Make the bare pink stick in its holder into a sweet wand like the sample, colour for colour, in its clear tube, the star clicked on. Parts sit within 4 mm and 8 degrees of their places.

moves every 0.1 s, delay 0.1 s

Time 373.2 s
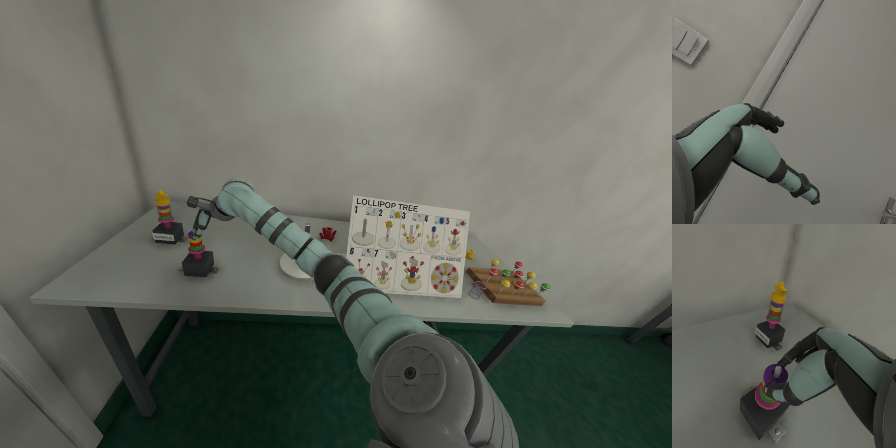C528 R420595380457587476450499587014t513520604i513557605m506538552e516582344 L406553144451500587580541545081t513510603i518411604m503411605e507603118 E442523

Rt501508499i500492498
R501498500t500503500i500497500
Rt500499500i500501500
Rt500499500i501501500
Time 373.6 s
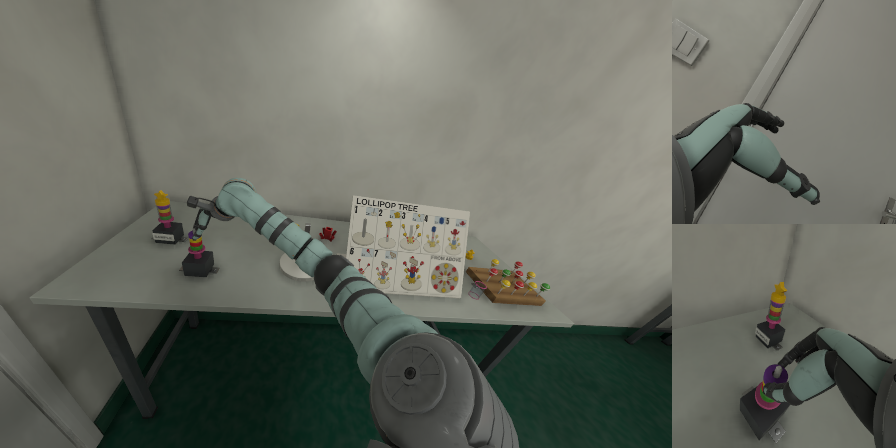C528 R420595381457587476450499587016t513519604i512557606m506538552e516582344 L406553144451500587580541545081t513510603i518411604m503411605e507603118 E442523

Rt500498500i501502500
Rt500498500i500502500
Rt500494500i500507500m500500502
Rt500489500i500512500m500499505
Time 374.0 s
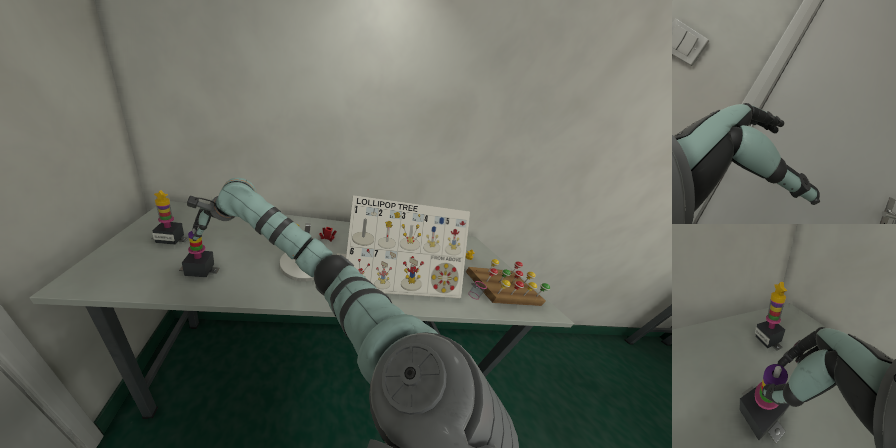C528 R420595381457587476450499587019t513517604i513560606m506538552e516582344 L406553144451500587580541545081t513510603i518411604m503411605e507603118 E442523

Rt500489500i500512500
Rm500500505
Rm499500505
hold
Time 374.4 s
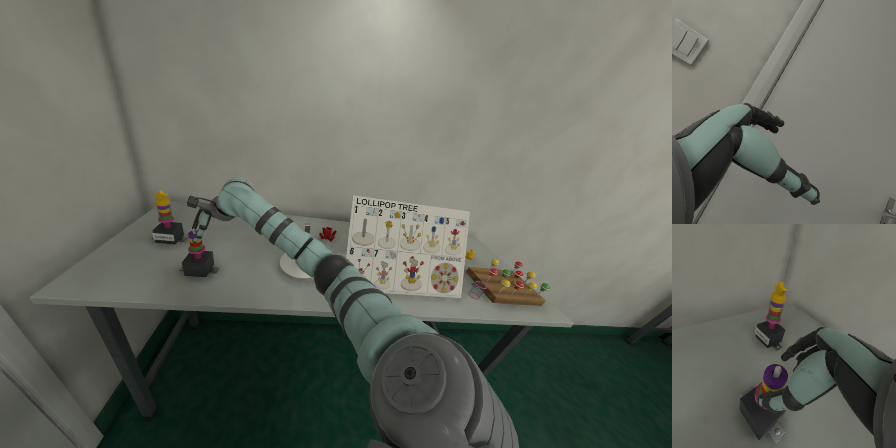C528 R420595381457587476450499587036t513506604i513572606m506537558e516582344 L406553144451500587580541545081t513510603i518411604m503411605e507603118 E442523

Rm500499503
hold
R502497500m500500501
R509491504
R517485507
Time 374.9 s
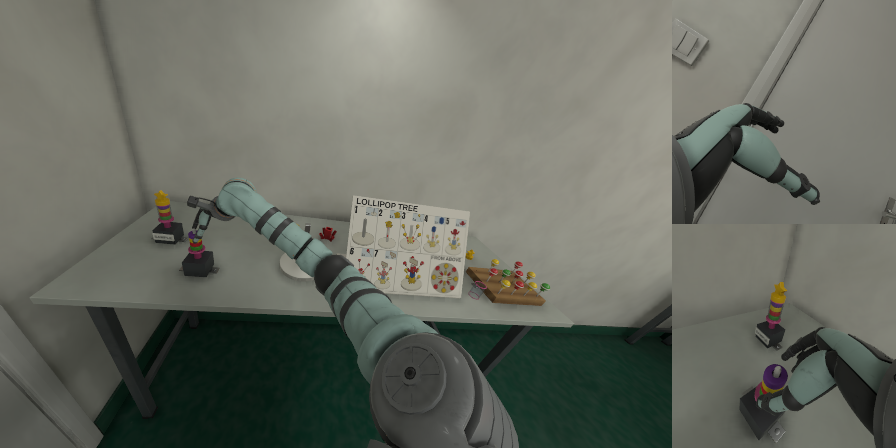C528 R420595381457587476450499587036t513505604i513573606m505536562e516581344 L406553144451500587580541545081t513510603i518411604m503411605e507603118 E442523

R526481508500501500500
R534480507500503501500
R544481503499506502500
R551482499499508502500
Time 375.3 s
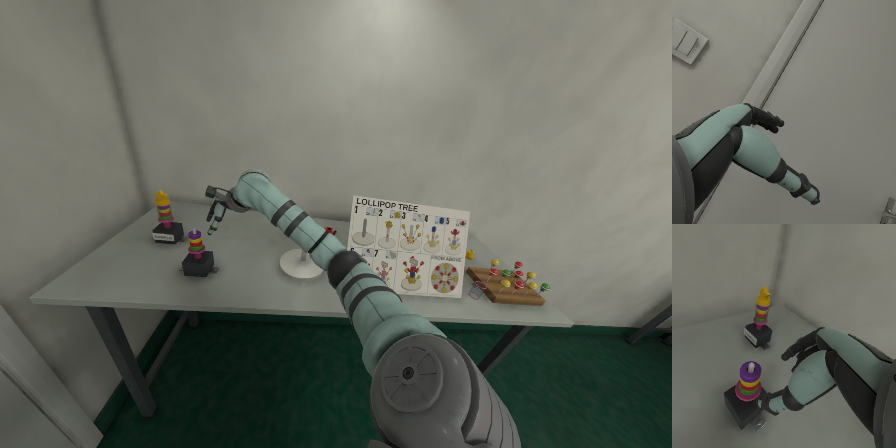C528 R431588384456587477452499588037t513505604i513573606m505537562e525579347 L406553144451500587580541545081t513510603i518411604m503411605e508603118 E442523

R554482497499508502500
R554482496499509502500
R554483496499509502500e550490495
R553483496499508502500e547491491
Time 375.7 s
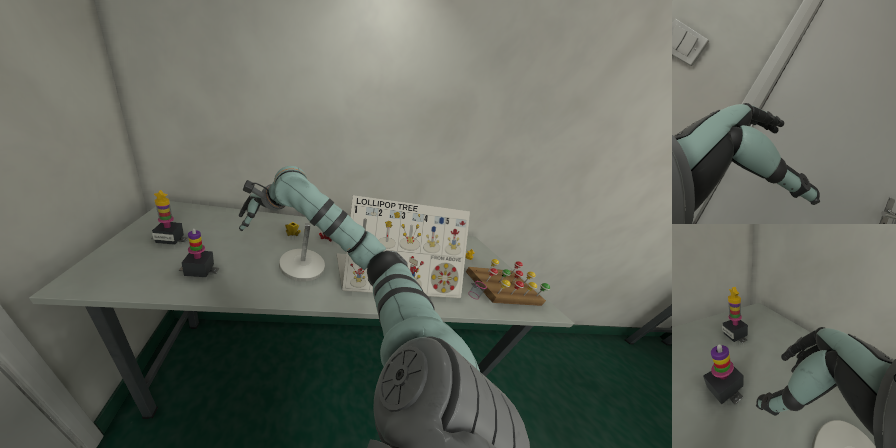C529 R453580384450585483464498593037t513505604i513573606m505537562e547576348 L406553144451500587580541545081t513510603i518411604m503411605e507603118 E442523

R553483497499509502500e545492488
R554483497498509502500e542496485
R554485497498509502500e537503483
R555485498499510502500e532509482
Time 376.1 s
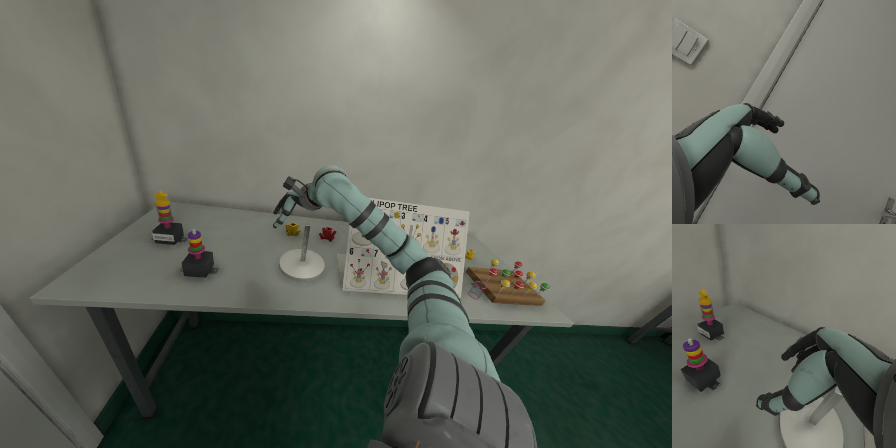C528 R476573384445583488477498597037t513505604i513573606m505537562e567574343 L406553145451500587580541545081t513510603i518411604m503411605e507603118 E442523

R555487499499510502500
R555488500499510501500
R556488500499512501500
R556488500500514501500
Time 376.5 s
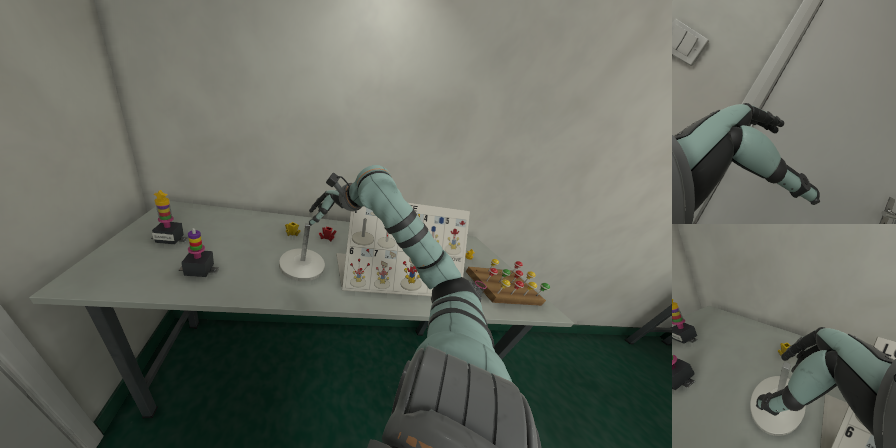C529 R500567384441581496491499600037t513505604i513573606m505537562e581578335 L406553144451500587580541545081t513510603i518411604m503411605e507603118 E442523

R556489500500516500500e520506481
R556490501499517499500e519504482
R555492501499517499500
R555493502500517500500
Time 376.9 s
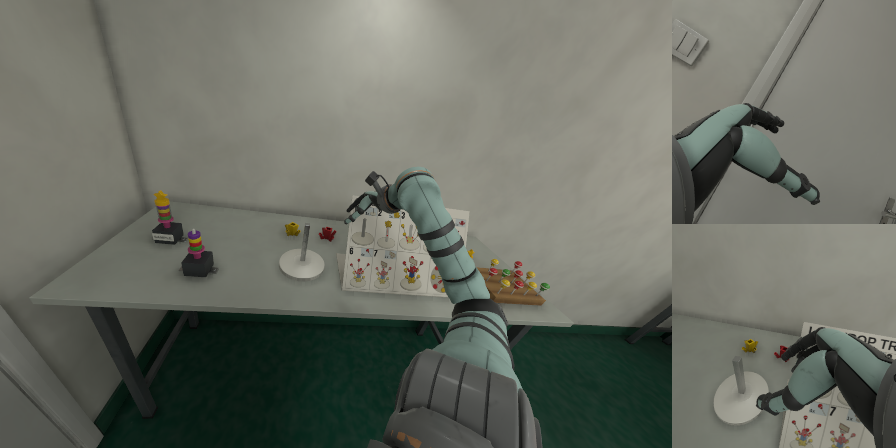C528 R524563385441580509514499599037t513505604i513573606m505537562e590580327 L406553144451500587580541545081t513510603i518411604m503411605e507603118 E442523

R556493503500517500500
R557494503500517499500e513503483
R556496503500517499500e510503485
R555498503500517500500e509504485
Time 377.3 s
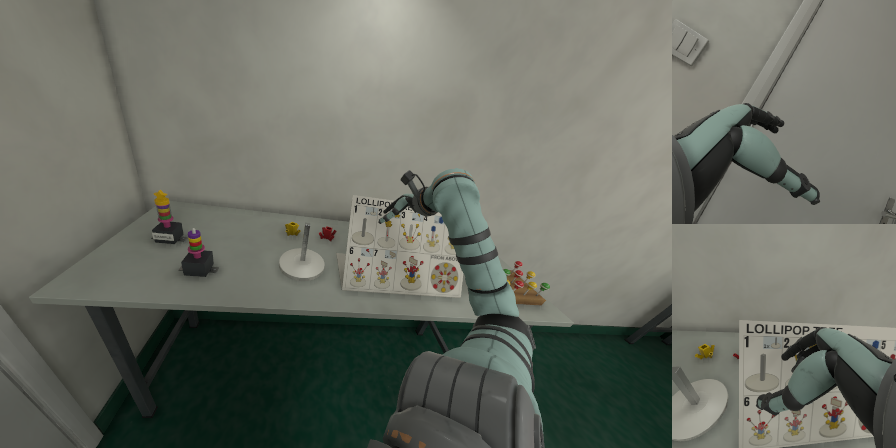C529 R548560387445580523538499593037t513505604i513573606m505537562e597581319 L406553144451500587580541545081t513510603i518411604m503411605e507603118 E442523

R556501502500517500500e508506485
R556503502500518500500e506508486
R555506502500518500500e505507487
R555510501500518500500e503510487
